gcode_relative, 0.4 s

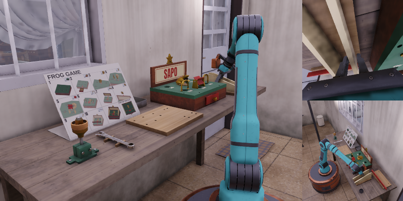R 847 16 861, 28 42 -87, -83 55 0, 26. Base. Camera -898 235 1224, 95 13 -28, 13 -99 -3

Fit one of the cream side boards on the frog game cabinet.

G91 G1 X-0.1 Y-1.5 Z-0.5 A0.0 B0.0 C0.0 S0.0
